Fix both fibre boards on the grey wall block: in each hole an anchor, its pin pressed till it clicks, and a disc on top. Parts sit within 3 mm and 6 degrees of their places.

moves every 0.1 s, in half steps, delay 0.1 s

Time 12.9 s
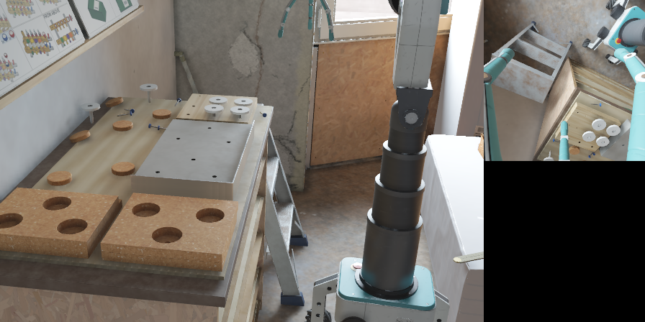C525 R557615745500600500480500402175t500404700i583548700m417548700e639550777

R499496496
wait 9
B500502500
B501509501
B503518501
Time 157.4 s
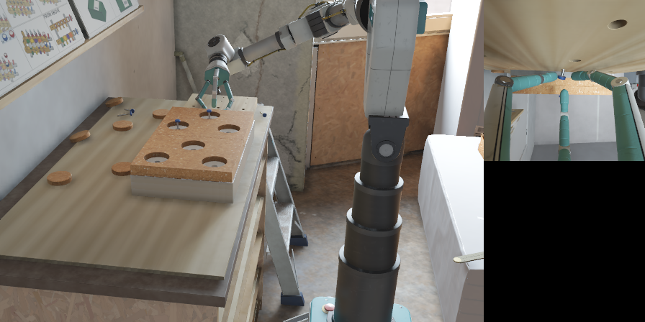C525 R482658672497540409588457478028t500480699i518510700m482510699e568599721

R506476493529506490500
R506470491549510484500
R507476487562514481500
R505480485570516479500
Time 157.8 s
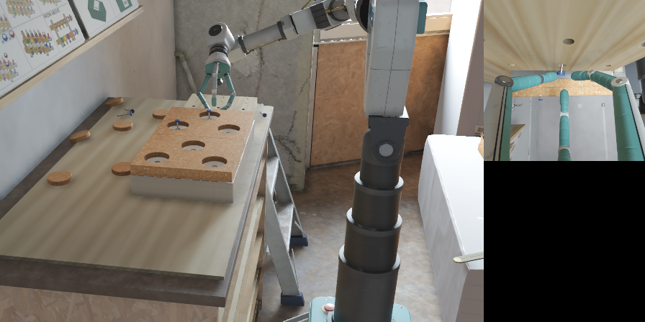C525 R482656672497557418583456467028t500480699i518510700m482510699e571593723

R504484482574518480500
R501486484576522482500
R501488484575524486500
R503490484574526488500
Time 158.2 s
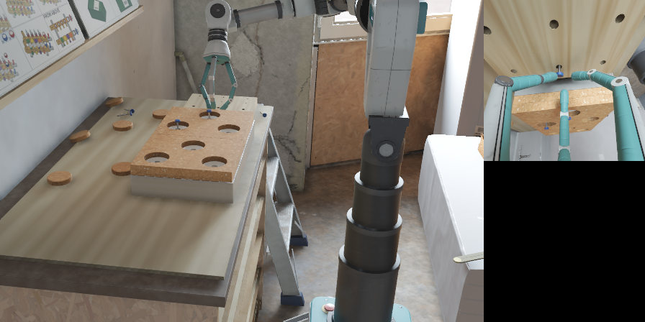C525 R483656671499587451573467440028t500480699i518510700m482510699e571583725

R501492484572526491500
R501494486563524493500
R500496490550518497500
R499496494531512499500
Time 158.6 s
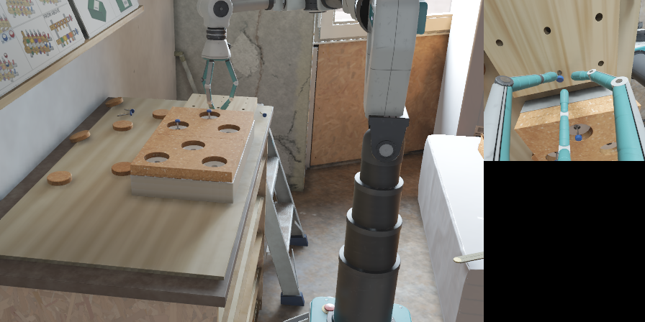C525 R483656671500600490561493421028t500480699i518510700m482510699e562580723

hold
hold
hold
hold
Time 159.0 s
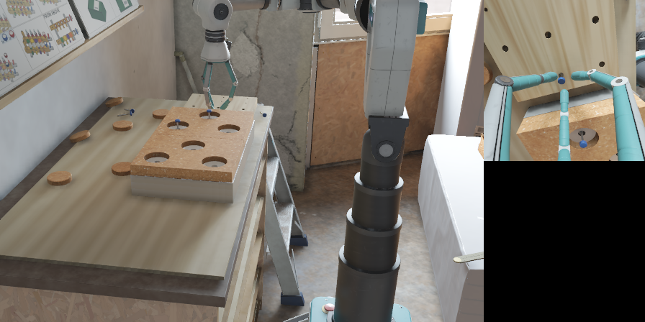C525 R483655672500600500558500419028t500480699i518510700m482510699e556580722

R503498497500514500500
R500500498500528500500
R500500498500542500500
R498502498500550500500
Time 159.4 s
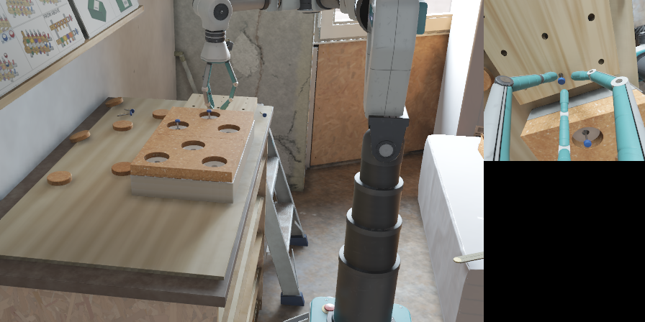C525 R483656672500600500550500413028t500480699i518510700m482510699e556580722

R498502498500554500500
R498502498500556500500
R498500498500556500500e498496500
R499500496500554500500
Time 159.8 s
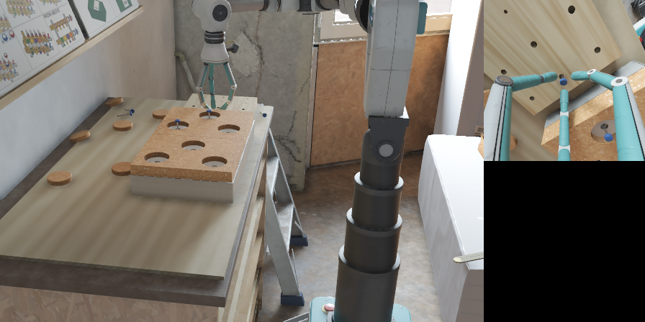C525 R482656672500600500519500402028t500480699i518510700m482510699e556581721

R499500496500554500500
R498504498500550500500
R498512498500538500500
R500520498500524500500t500502500i497499500m502499500
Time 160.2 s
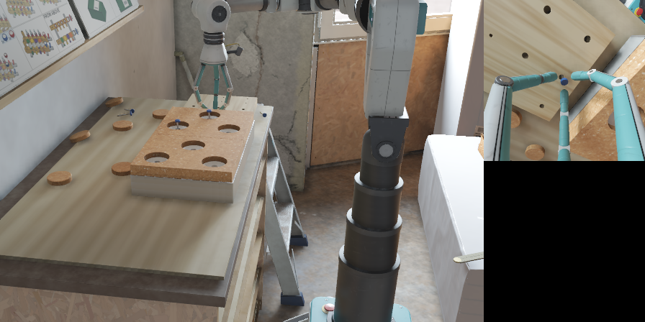C525 R482657672500600500490500401028t500480699i518510700m482510699e555581721

R500518498t500504500i495498500m504498500
Ri495498500
Rt500504500i497498500m504498500
Rt500501500i497498499m502499500
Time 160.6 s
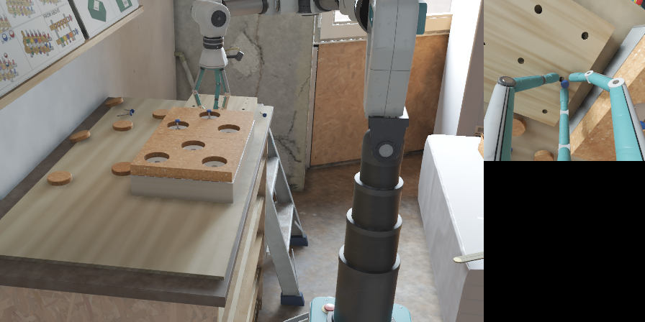C525 R481660672500600500479500402019t500484699i513508700m486508699e555582721

Rt500505498i492495497m507496497
Rt500499500i499499500m500499500
Rt500503499i496498499m504498499
Rt500507498i493496497m508495497
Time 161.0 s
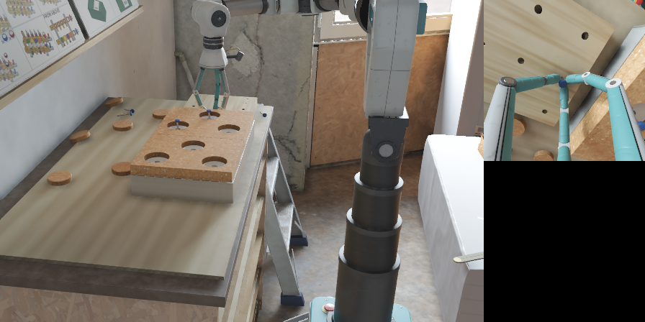C525 R481660672500600500480500402012t500486698i509505698m489506698e555582721

Rt500510497i489493495m512493496
R502496498t500508498
R503496505t500505499i494496498m506497498
R506496511t500505499
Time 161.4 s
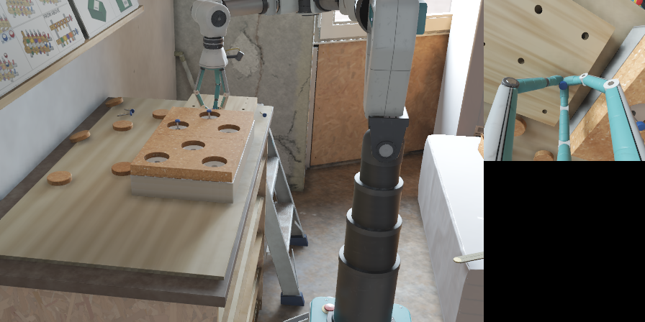C525 R481660672500600500480500402000t500491697i504502696m495503697e555582721

Rt500506498i493496497m506496497
R503498505
Ri493495497m507494497
hold
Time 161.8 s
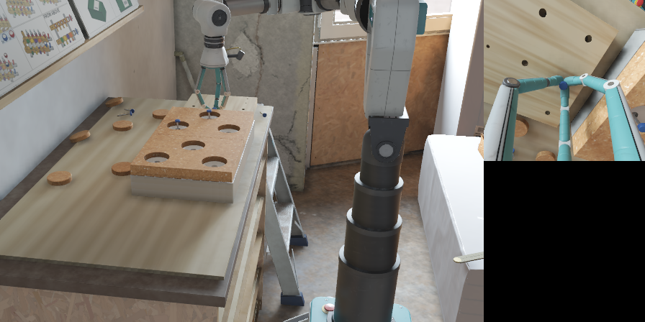C525 R482660674500600499480499402000t500492697i504503697m495504697e557582721

hold
R502472498i493494497
R504448499
R509432496
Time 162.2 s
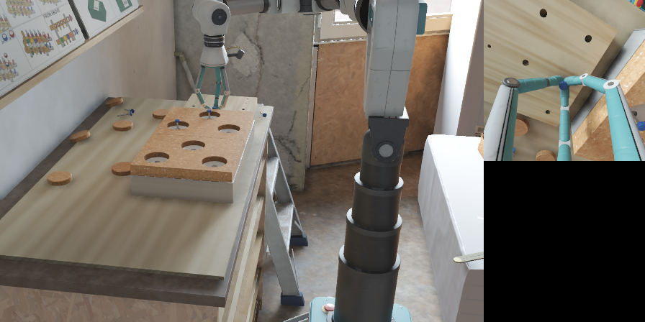C525 R482658674500600499480499402000t500492697i504503697m495504697e557582722

R516440493
R514460493
R509480496
Rt500503499i498498499m502497499
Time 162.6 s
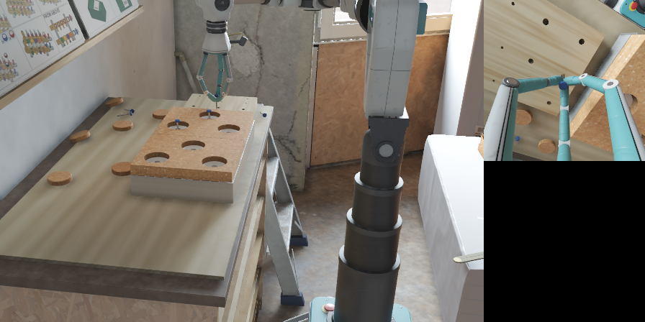C525 R484649673500600500480500402000t500491697i503502697m495503697e558579722

hold
hold
R503470484502492500500
R507448469502480500500
